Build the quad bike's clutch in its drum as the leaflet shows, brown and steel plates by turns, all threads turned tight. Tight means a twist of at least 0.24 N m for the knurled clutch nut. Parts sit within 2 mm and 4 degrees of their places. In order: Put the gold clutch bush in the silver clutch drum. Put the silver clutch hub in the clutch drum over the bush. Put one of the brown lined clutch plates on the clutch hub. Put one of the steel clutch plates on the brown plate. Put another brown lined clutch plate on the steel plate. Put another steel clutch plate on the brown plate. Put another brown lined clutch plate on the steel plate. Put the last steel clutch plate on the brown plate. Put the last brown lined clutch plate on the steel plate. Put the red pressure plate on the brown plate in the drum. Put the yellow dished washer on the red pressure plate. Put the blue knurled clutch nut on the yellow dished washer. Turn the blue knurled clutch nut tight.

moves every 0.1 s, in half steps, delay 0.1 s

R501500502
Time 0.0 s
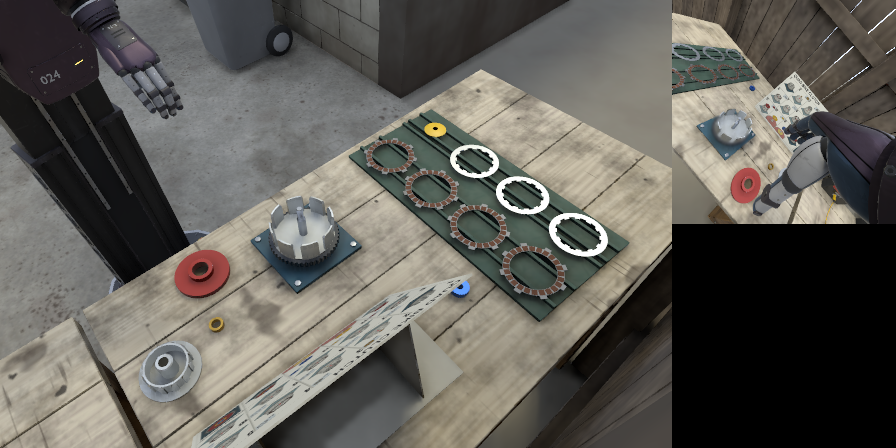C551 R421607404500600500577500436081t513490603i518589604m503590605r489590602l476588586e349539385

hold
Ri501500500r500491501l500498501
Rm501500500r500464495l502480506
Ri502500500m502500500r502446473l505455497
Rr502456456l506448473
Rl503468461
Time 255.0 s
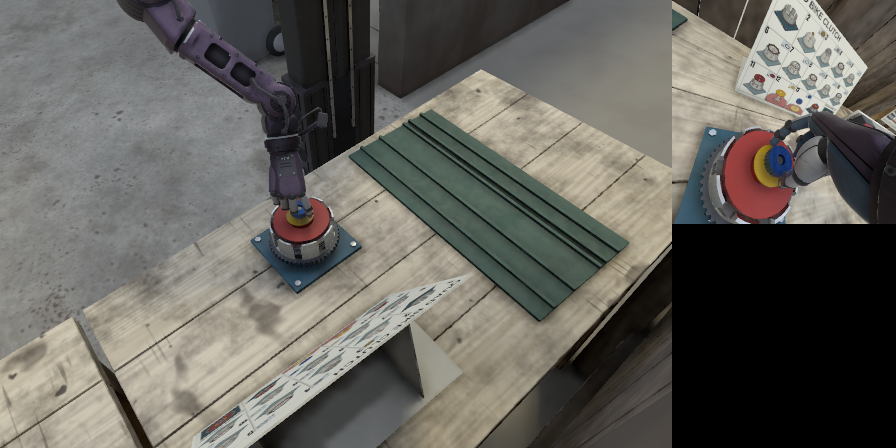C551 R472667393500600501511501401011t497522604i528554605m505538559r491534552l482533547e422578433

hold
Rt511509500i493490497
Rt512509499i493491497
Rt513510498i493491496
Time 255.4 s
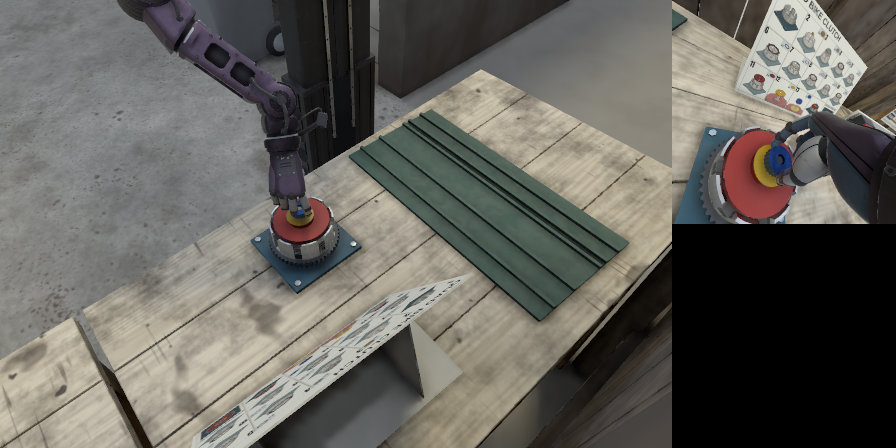C551 R472667393500600501511501401011t499522605i526554605m505538559r491534552l482533547e422578433

Rt514511497i493490496
Rt514512497i493489496
Ri493488497
Rt511514497
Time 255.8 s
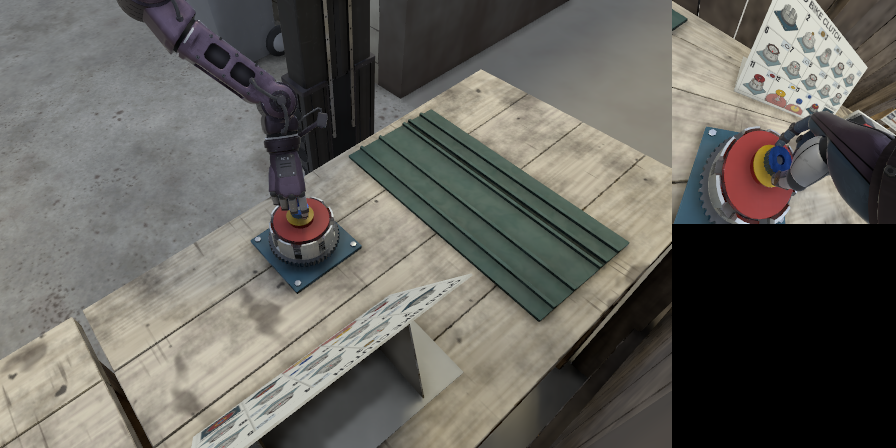C551 R472667393500600501511501401017t506518605i519558605m505538559r491534552l482533547e422578433

Rt506500500i496500500
Rt504498500i498502500
Rt502495499i499504499
Rt499496499i501503499
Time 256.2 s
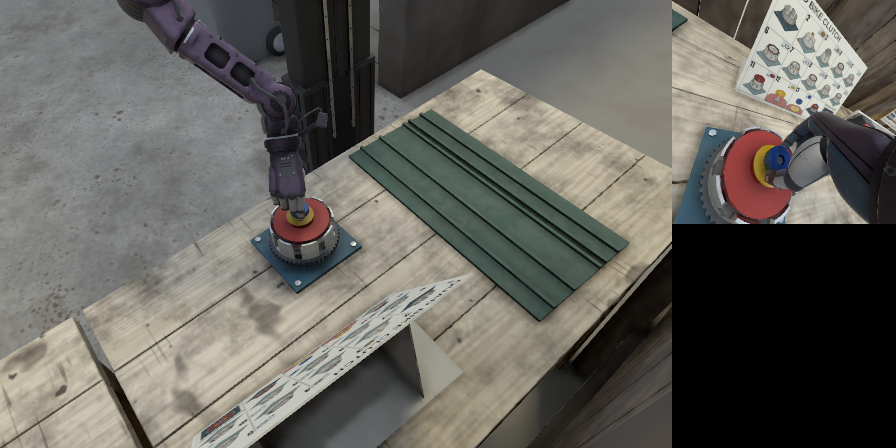C551 R472667393500600501511501401020t514516605i512561606m505538559r491534552l482533547e422578433

Rt491498500i507501500
Rt485503500i514497500
Rt483507500i516494500
Rt489508500i511492500
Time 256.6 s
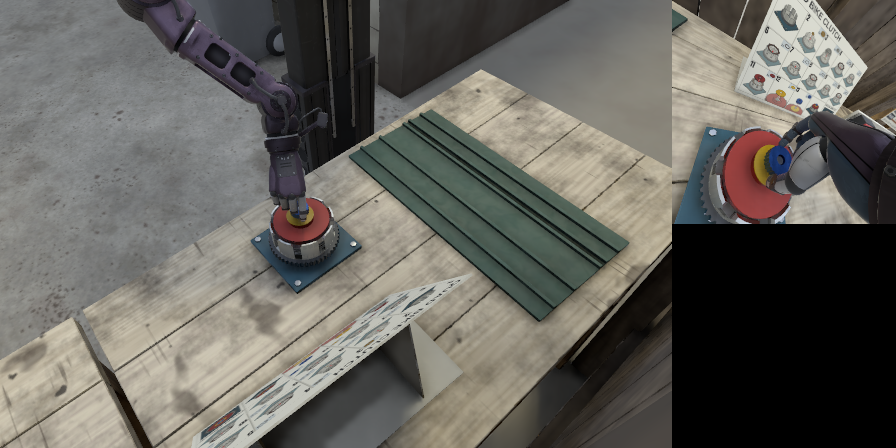C551 R472667394500600501511501401024t507513605i519563606m505538559r491534552l482533547e422578433

Rt498510500i502491499
Rt506513500i494487498
Rt510514499i492486497
Rt511510499i493490497
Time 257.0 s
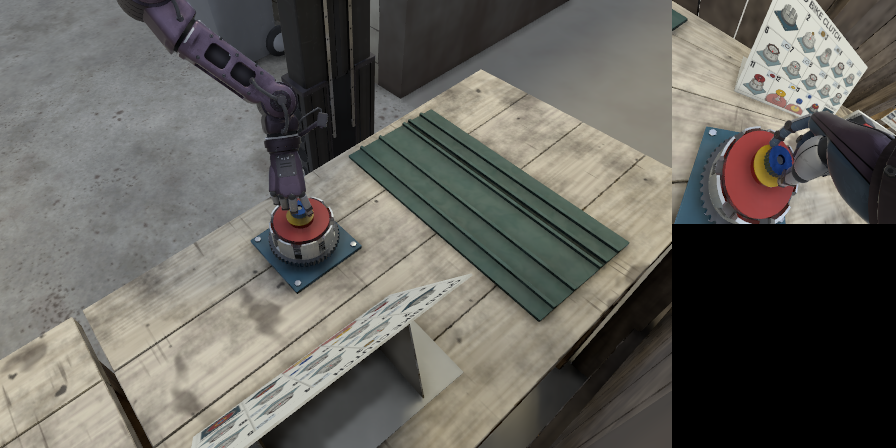C551 R472667394500600501511501401010t497522605i528553605m505538559r491534552l482533547e422578433

Rt511509499
Rt512509499i493491497
Rt513510498i493491496
Rt513511497i492491496
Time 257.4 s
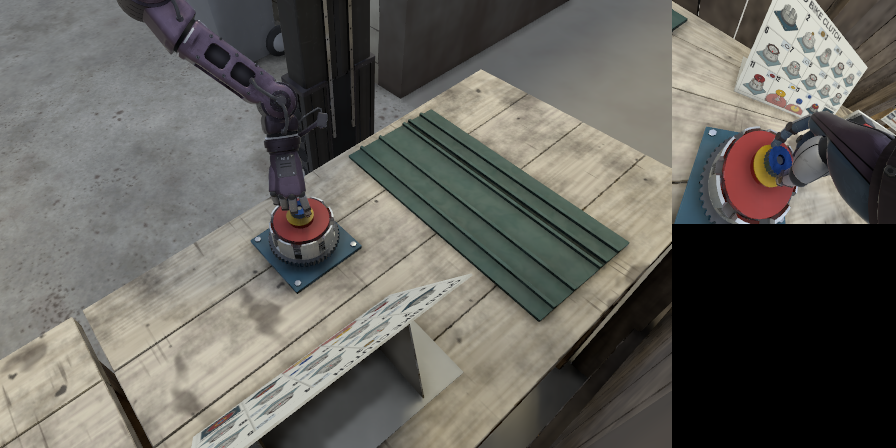C551 R472667393500600501511501401012t500521605i525554606m505538559r491534552l482533547e422578433

Rt513512497i492490496
Rt512513497i493489497
Rt511514497i495487497
Rt509515496
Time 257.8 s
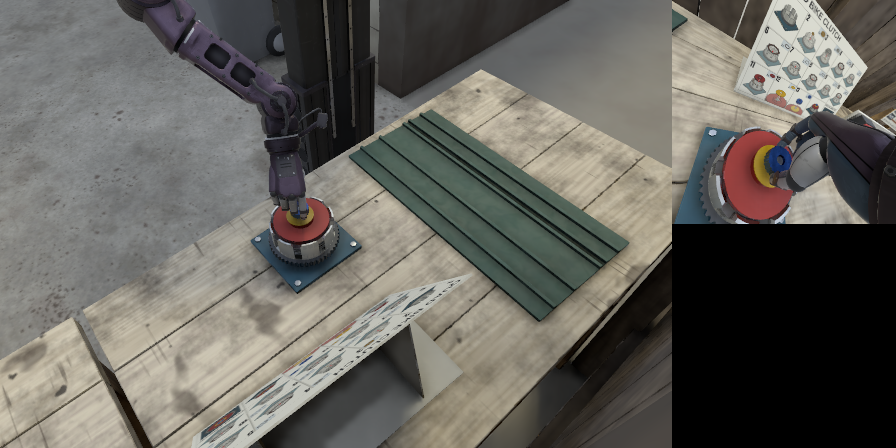C551 R472667393500600501511501401018t508518605i516558605m505538559r491534552l482533547e422578433

Rt504499500i498501500
Rt502496500i499504500
Rt500495500
Rt495497499i505502499
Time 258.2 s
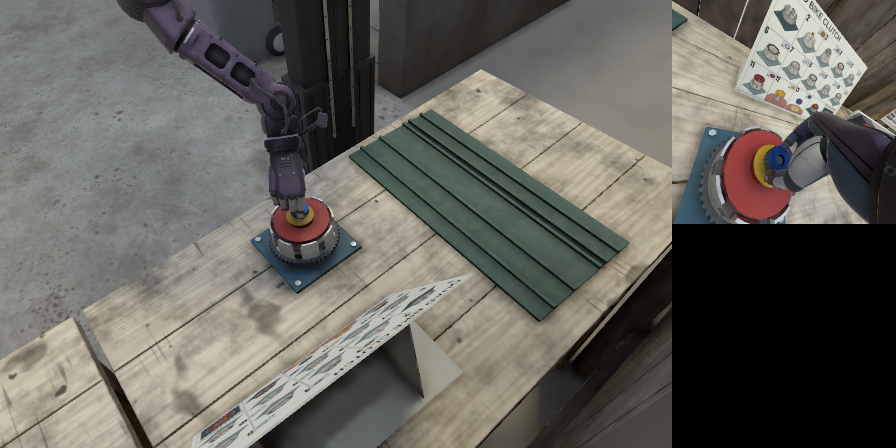C551 R472667393500600501511501401021t514516605i512561606m505538559r491534552l482533547e422578433

Rt487500499i511499499
R502500501t483505500i516495500
Rt485507500i514494500
Rt494510500i506491500
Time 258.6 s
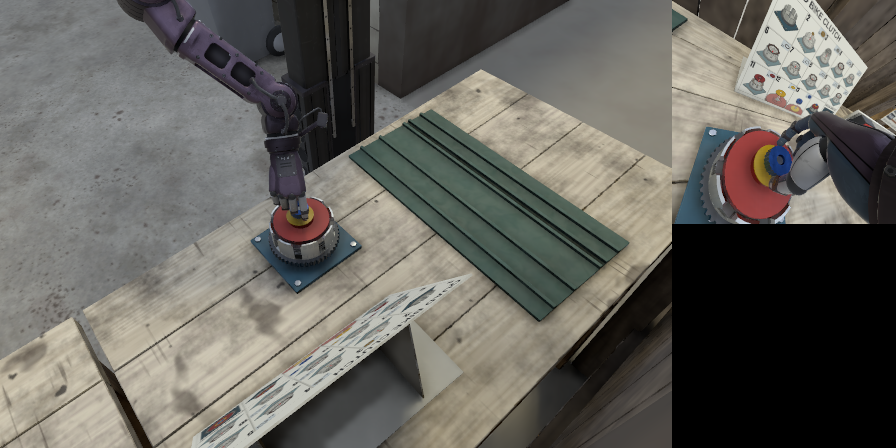C551 R472667393500600501511501401023t503514605i522562605m505538559r491534552l482533547e422578433

Rt504513499i497488498
Rt510515499i492486497
Rt512510500
hold
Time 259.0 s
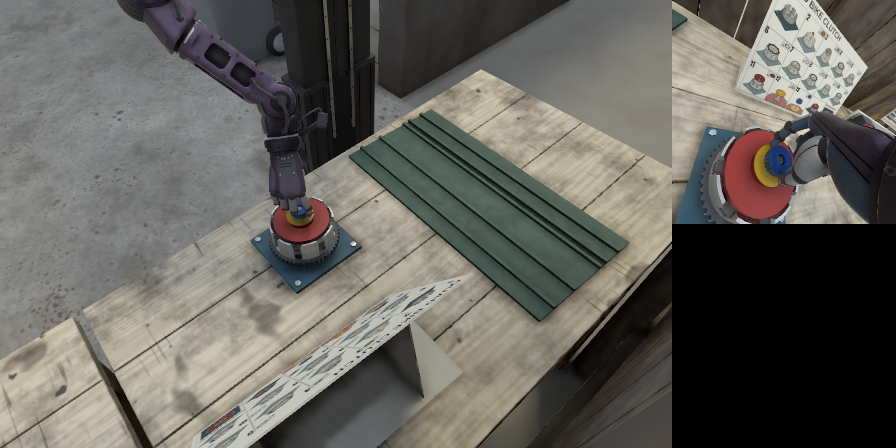C551 R472667394500600501511501401010t497523604i528553605m505538559r491534552l482533547e422578433

Rt511509499i493490497
Rt512509498i492490496
Rt513510498i491490496
Rt514511497i492490496
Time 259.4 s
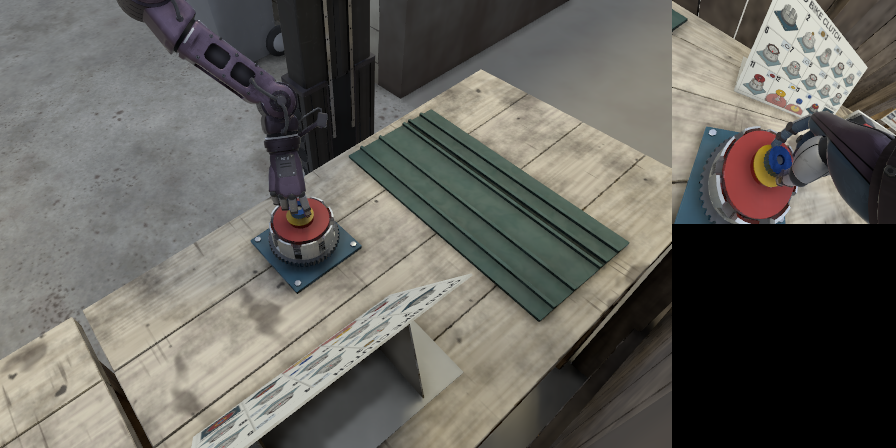C551 R472667393500600501511501401013t500521605i524555606m505538559r491534552l482533547e422578433

Rt513513497i493489496
Rt513514496i495488496
hold
Rt505500500i497500500
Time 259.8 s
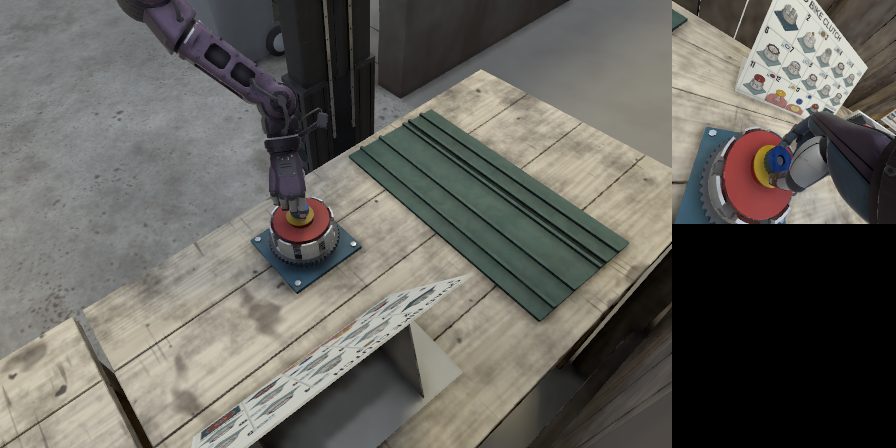C551 R472667393500600501511501401018t509517605i515559606m505538559r491534552l482533547e422578433

Rt503497500i498503500
Rt502496500i499504500
Rt498497500i502503500
Rt490499500i509500500
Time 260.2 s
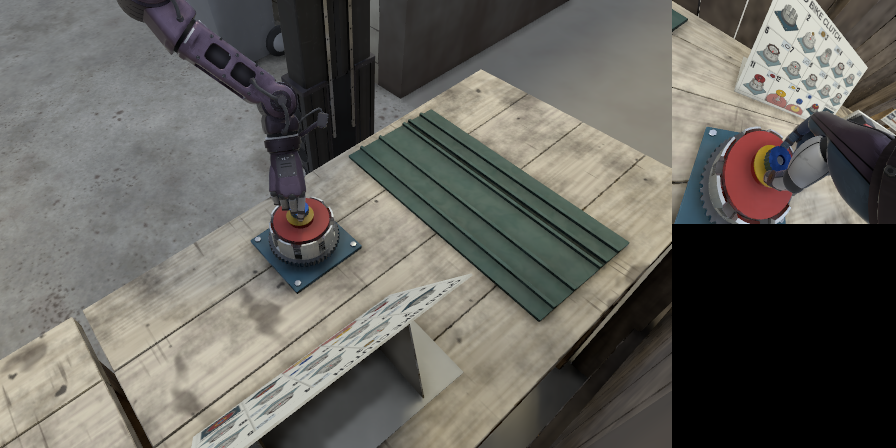C551 R472667393500600501511501401022t515515605i512562606m505538559r491534552l482533547e422578433

Rt484503500i515496500
Rt483507500i515493500
Rt490508500i509492500
Rt500511500i500490499
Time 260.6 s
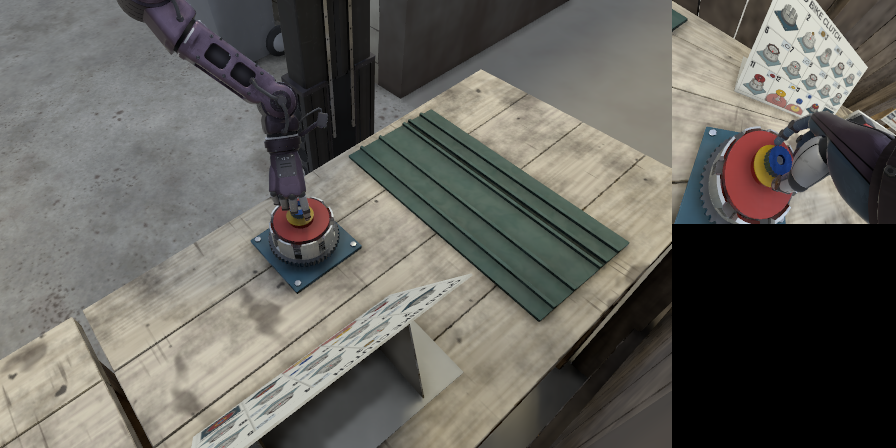C551 R472667393500600501511501401020t499516605i526560606m505538559r491534552l482533547e422578433

Rt508514499i494487497
Rt510514499i492487496
R502500501t511509500i493490497
Rt511509499
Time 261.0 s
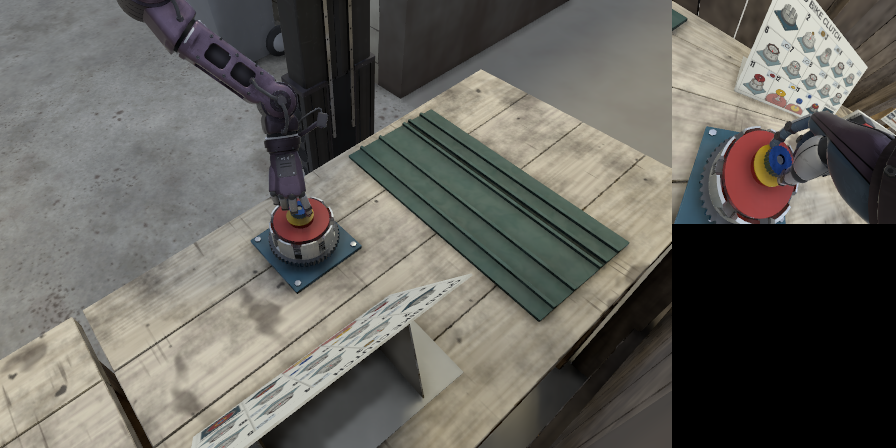C551 R472667394500600501511501401010t498523605i527553605m505538559r491534552l482533547e422578433

Rt512509499i493491497
Rt513510498i493491496
Rt514511497i492490496
Rt513512497i492489496
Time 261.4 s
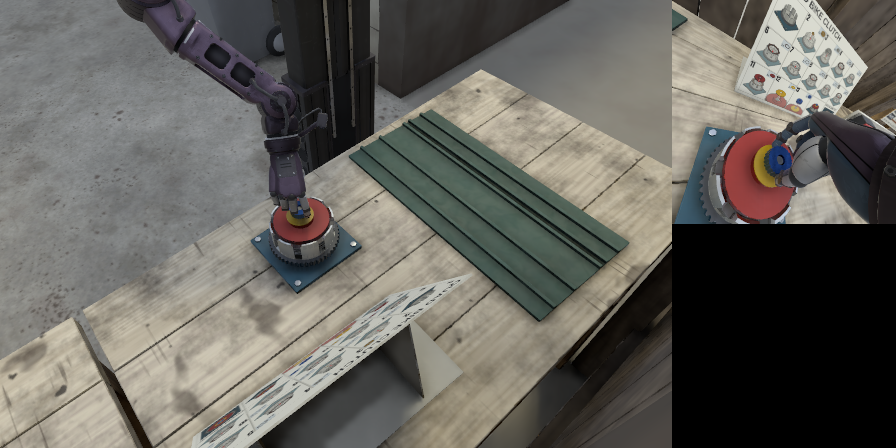C551 R472667393500600501511501401014t501520605i523555606m505538559r491534552l482533547e422578433

Rt513513496i493488496
hold
Rt509515497i498487497
Rt504499500i498502500
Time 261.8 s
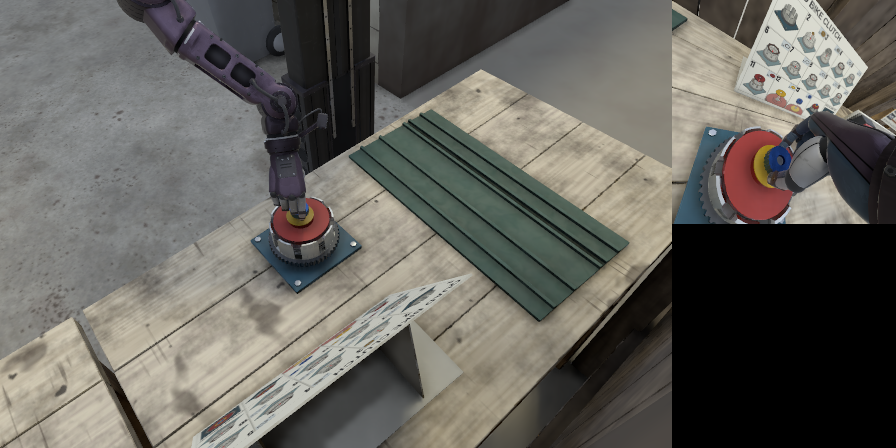C551 R472667393500600501511501401019t511517605i514559605m505538559r491534552l482533547e422578433

R503498503t502496500i498505500
Rt500496500i500504500
Rt493497500i506502500
R502500501t486501500i513498500
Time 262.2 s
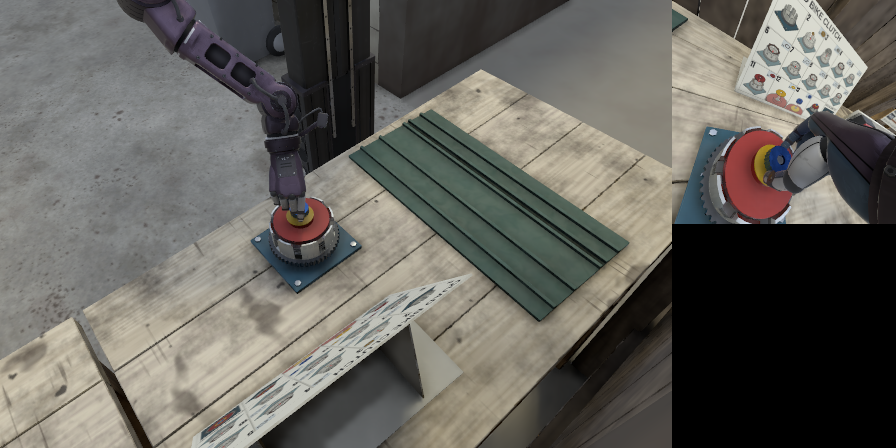C551 R472667394500600501511501401023t514514605i512563606m505538559r491534552l482533547e422578433

Rt483506500i516494500
Rt487508500i512492500
Rt496510500i503491499
Rt506513500i496488498
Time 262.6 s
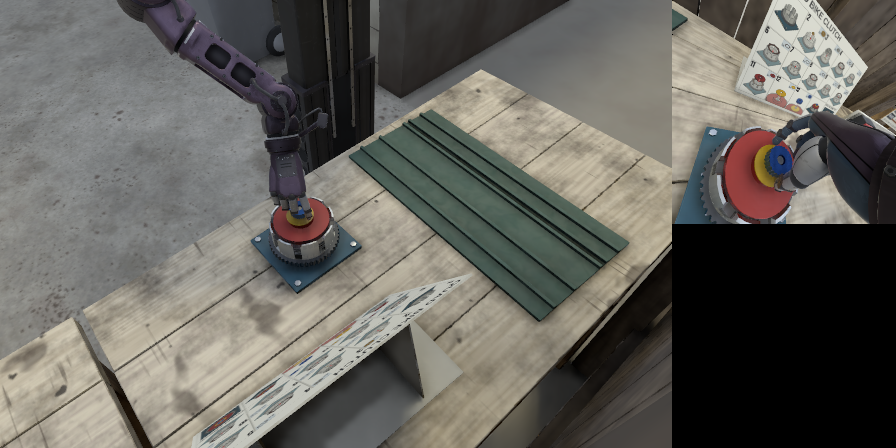C551 R472667394500600501511501401018t497517605i528559606m505538559r491534552l482533547e422578433

Rt510515499i492486497
Rt512510499i494489497
Ri493490497
Rt512509499
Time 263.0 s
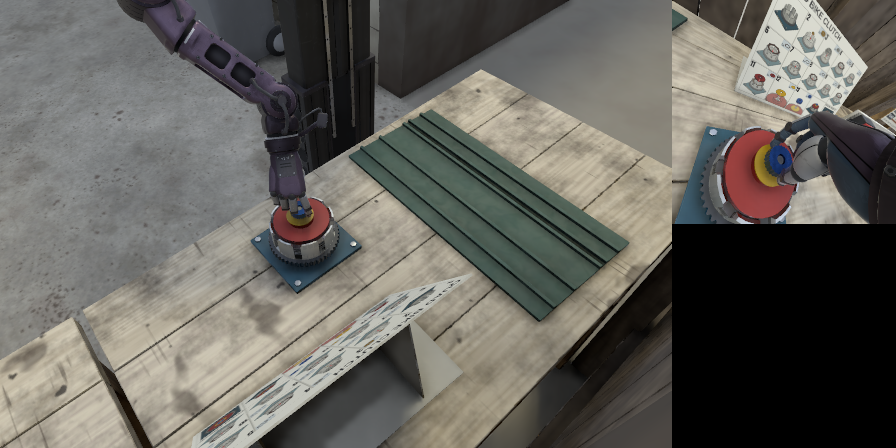C551 R472667394500600501511501401010t498523605i527553606m505538559r491534552l482533547e422578433

Rt512510498i492491496
Rt513511498i492490496
Rt513511497i492490496
Rt513513496i494488496
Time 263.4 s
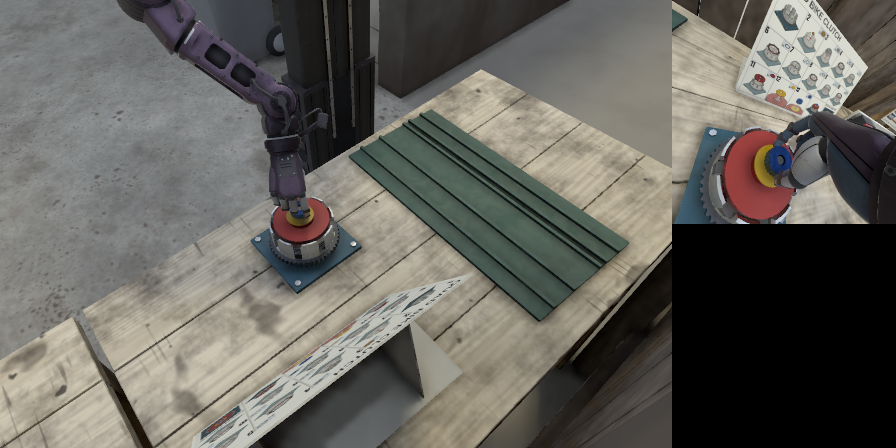C551 R472667393500600501511501401015t503519605i522557606m505538559r491534552l482533547e422578433

Rt512514496i495487496
hold
Rt504500500i497501500
Rt502497500i498504500
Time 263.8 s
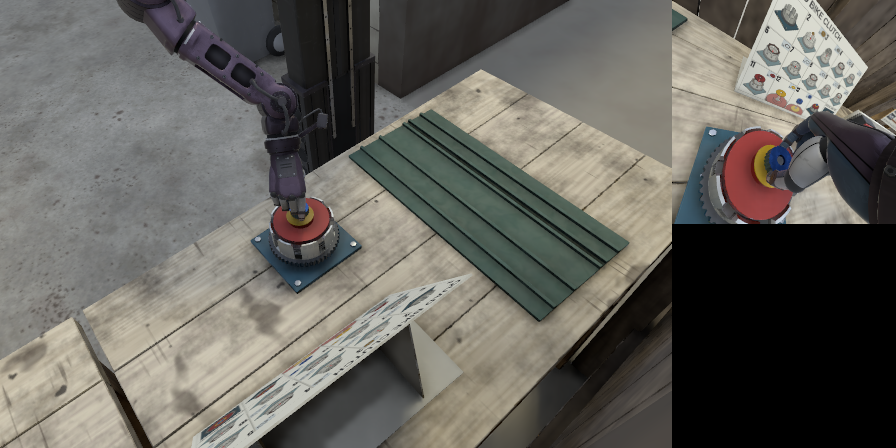C551 R472667393500600501511501401018t512517605i513559605m505538559r491534552l482533547e422578433

Rt501496500i499504500
Rt496496500i503502500
Rt489499500i510499500
Rt484504500i516495500
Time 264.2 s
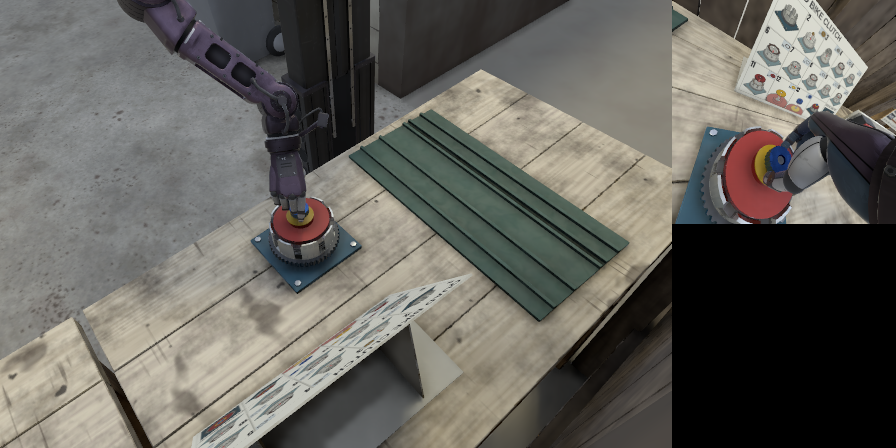C551 R472667394500600501511501401024t513514605i512563606m505538559r491534552l482533547e422578433

Rt484507500i515493500
Rt492509500i507492500
Rt502512500i499489499
Rt509515499i493486497
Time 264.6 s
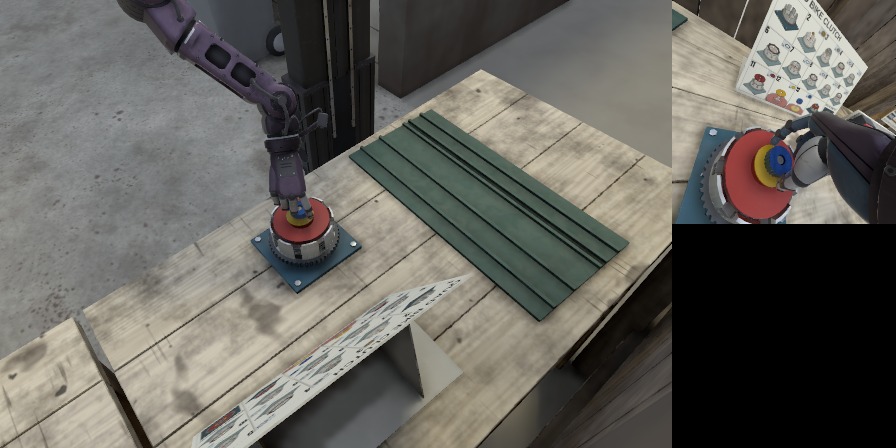C551 R472667394500600501511501401016t496519605i529557606m505538559r491534552l482533547e422578433

Rt512510500i493489497
hold
Rt511509499i493490496
Rt512509498i493490496
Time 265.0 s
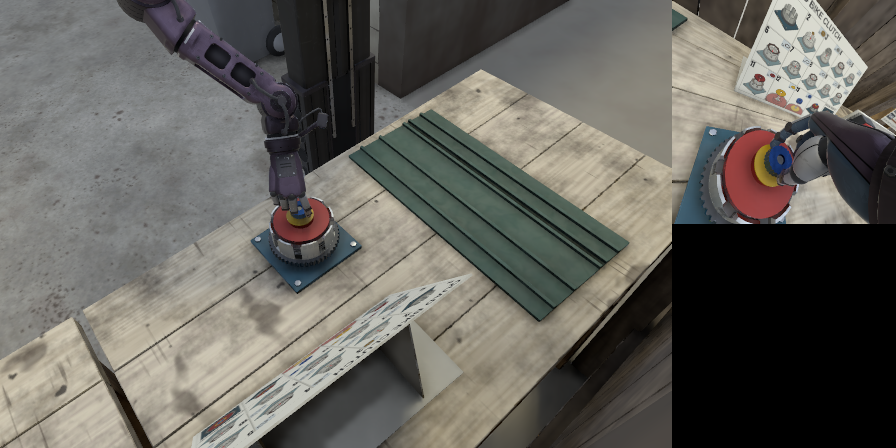C551 R472667394500600501511501401011t499522605i527553606m505538559r491534552l482533547e422578433

Rt513510498i492490496
Rt514511497i492490496
Rt513512497i492489496
Rt512513497i493488496
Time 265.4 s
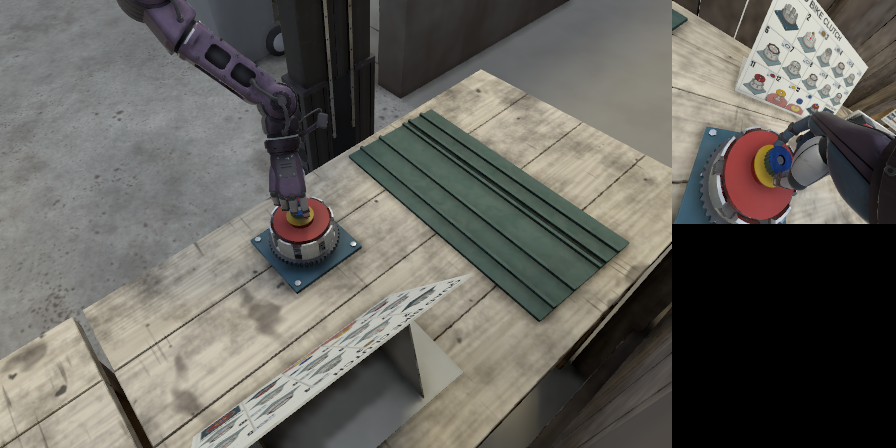C551 R472667393500600501511501401016t504519605i521557606m505538559r491534552l482533547e422578433

Rt511514496
Rt506500500i497500500
Rt503498500i499502500
Rt501496500i499504500
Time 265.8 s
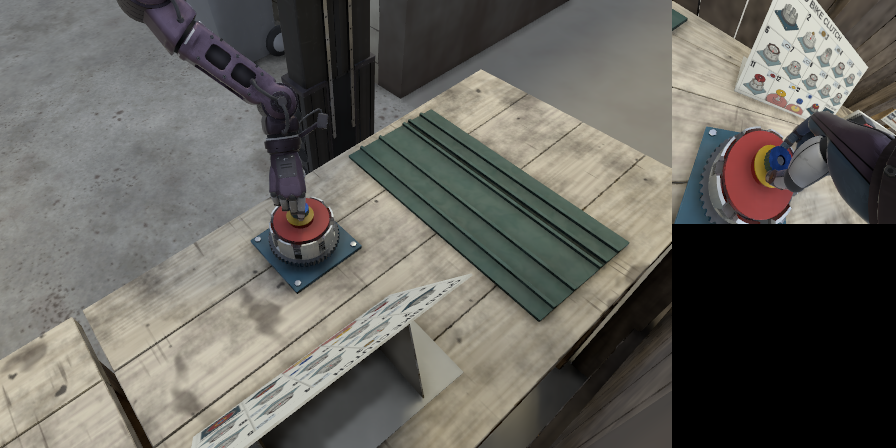C551 R472667393500600501511501401019t513517605i512560606m505538559r491534552l482533547e422578433

Rt498496500i501503500
Rt492498500i507501500
Rt485502500i514497500
Rt483507500i516493500
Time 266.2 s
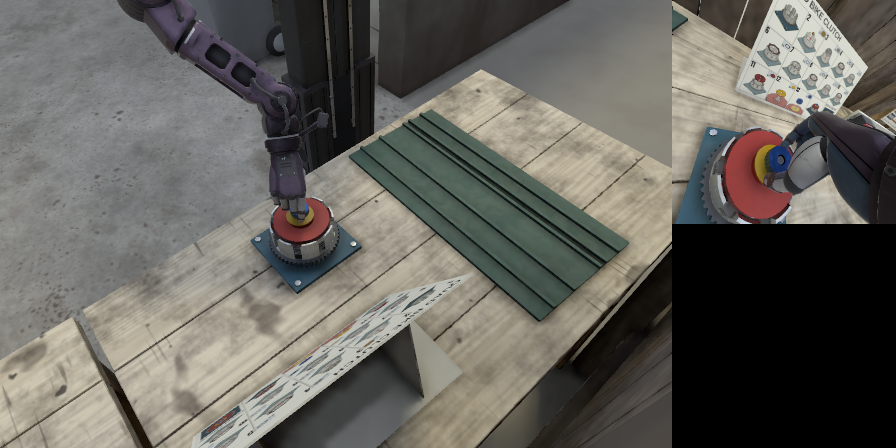C551 R472667394500600501511501401025t512513605i514564606m505538559r491534552l482533547e422578433

R502500501t489508499i511492499
Rt499511500i502490499
Rt507513499i495488497
Rt510514499i492487497
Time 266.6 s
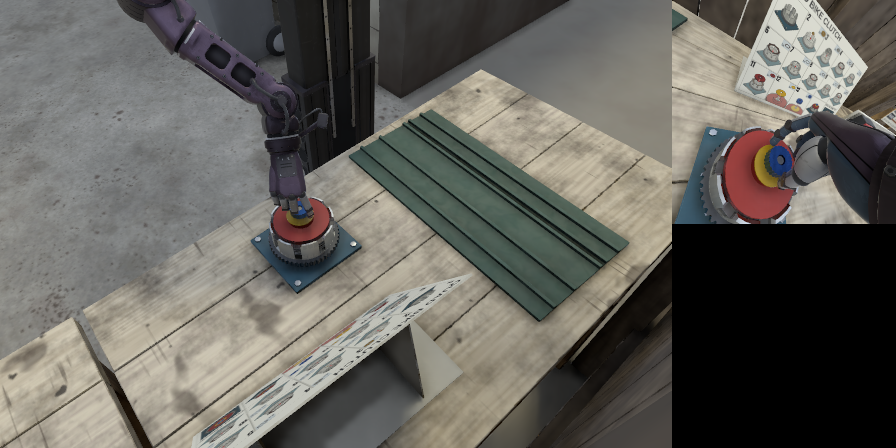C551 R472667394500600501511501401013t496521605i529555605m505538559r491534552l482533547e422578433

Rt511510499i493490497
Rt511509499
Rt512509499i493490497
Rt512509498i492491496
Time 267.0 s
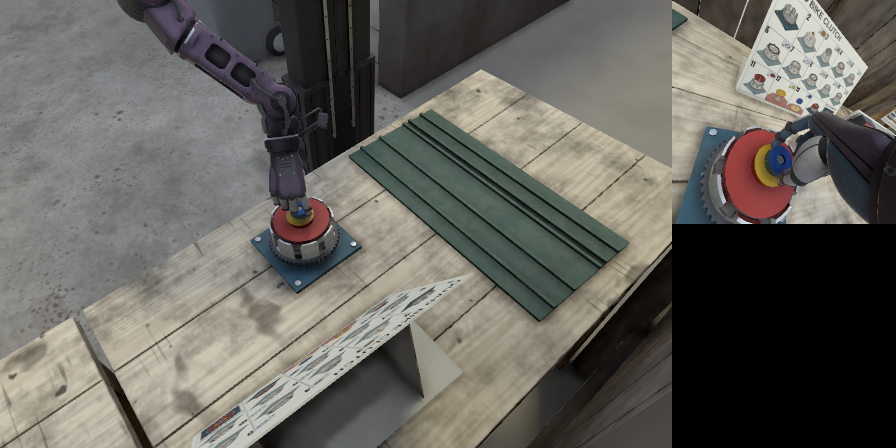C551 R472667394500600501511501401011t499522605i526554605m505538559r491534552l482533547e422578433

Rt513510498i492490496
Rt513512497i492490496
Rt513513497i494488497
Rt512514497i495487497
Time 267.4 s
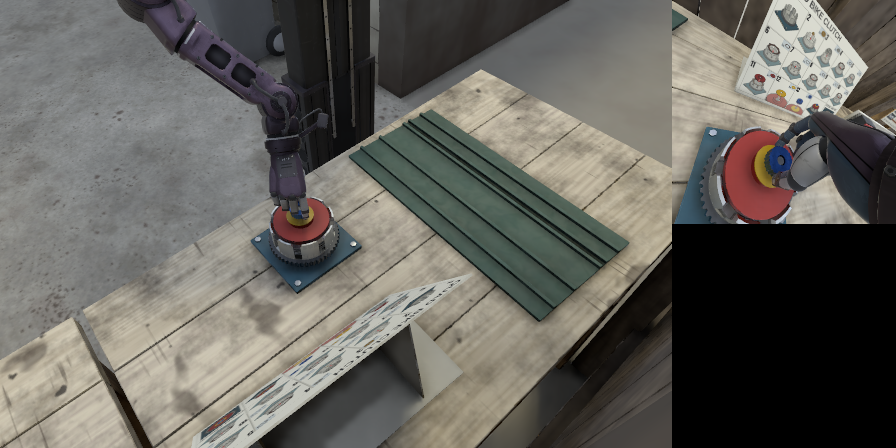C551 R472667393500600501511501401017t505518605i519558606m505538559r491534552l482533547e422578433

hold
Rt504499500i497501500
Rt502496500i499504500
Rt500495499
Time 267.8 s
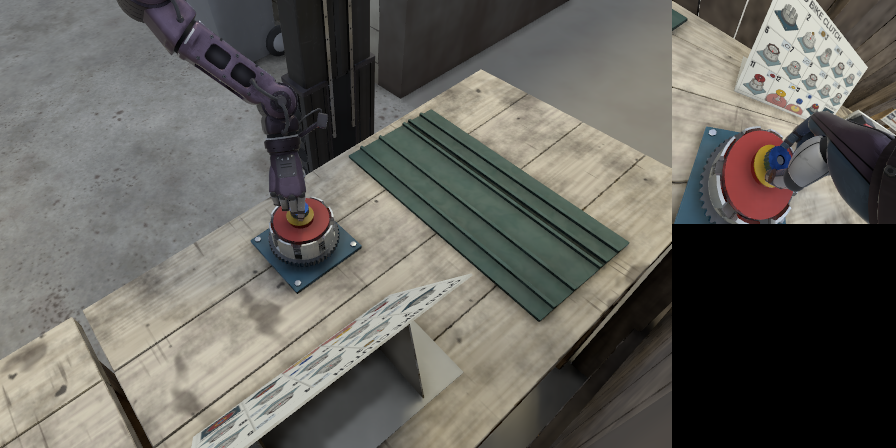C551 R472667393500600501511501401019t514517605i512560606m505538559r491534552l482533547e422578433

Rt495497499i505502499
Rt487501499i511499499
Rt483505500i516495500
Rt485507500i514493500
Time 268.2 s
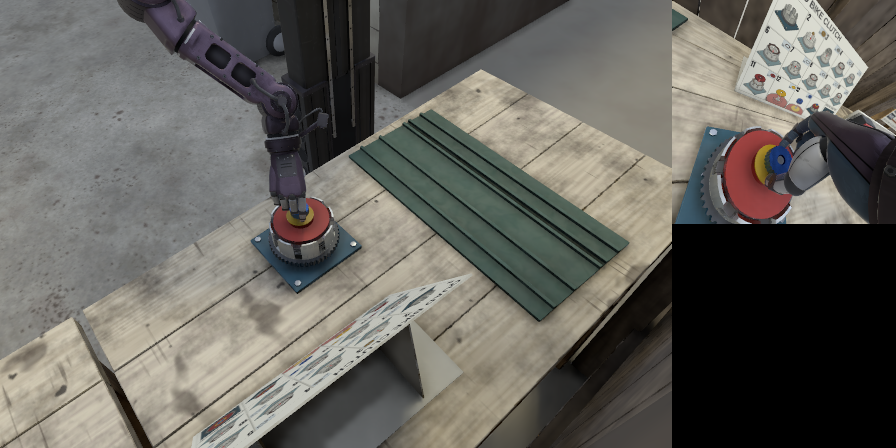C551 R472667394500600501511501401024t509514604i517563605m505538559r491534552l482533547e422578433

Rt494509501i506491500
Rt504512500i497488498
Rt510515499i492486497
Rt512510500
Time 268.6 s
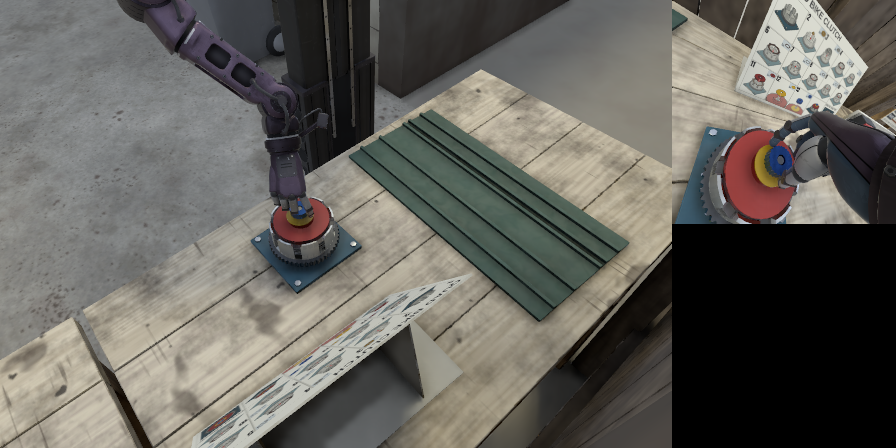C551 R472667394500600501511501401011t496522605i529553605m505538559r491534552l482533547e422578433

Ri493490497
Rt512509499i493491496
Rt512510498i492491496
Rt513510497i492490496
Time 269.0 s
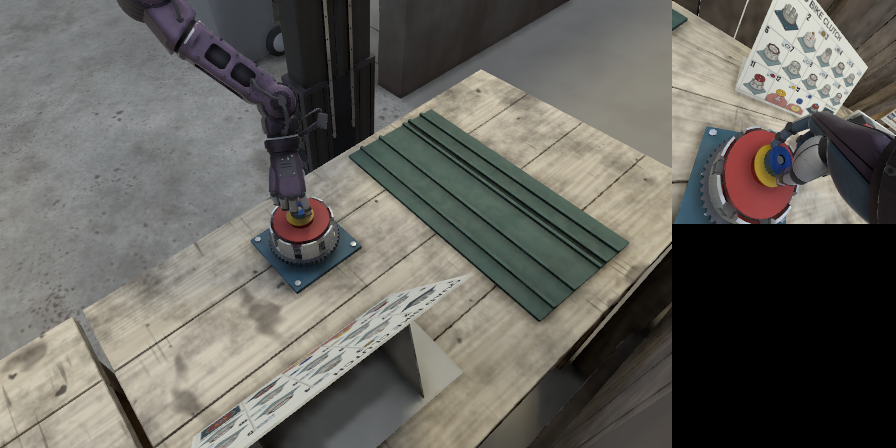C551 R472667393500600501511501401012t499522605i526554606m505538559r491534552l482533547e422578433

Rt513511497i492490496
Rt513512497i493489496
Rt512514497i494488497
Rt510515497
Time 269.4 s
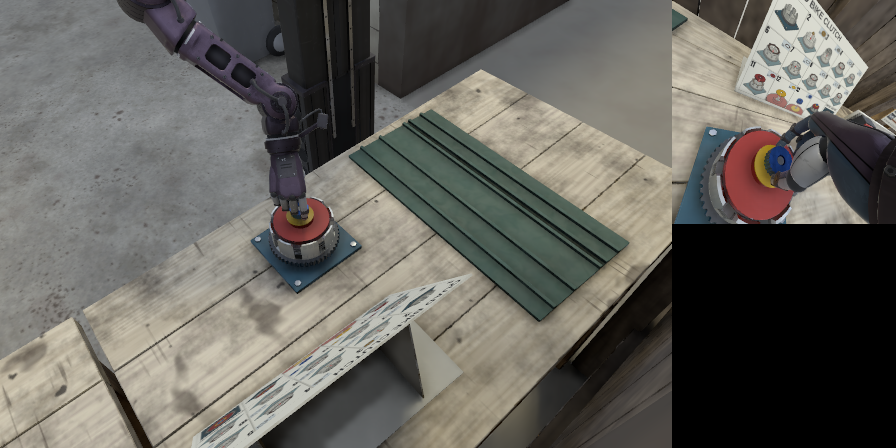C551 R472667393500600501511501401018t507518605i517558605m505538559r491534552l482533547e422578433

Rt504500500i497500500
Rt502497500i499502500
Rt501495500i499504500
Rt497497499i502503499
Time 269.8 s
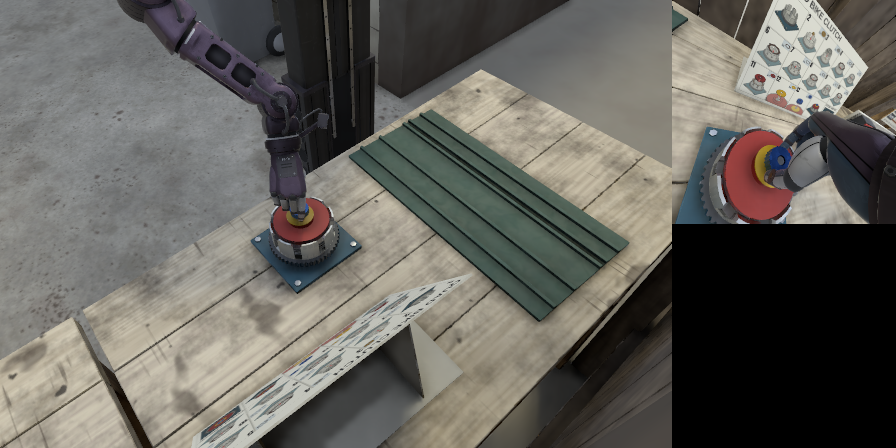C551 R472667393500600501511501401021t514516605i512561606m505538559r491534552l482533547e422578433

Rt490499500i508500500
Rt484504500i515496500
R502500501t484507500i516493500
Rt490508500i509492500
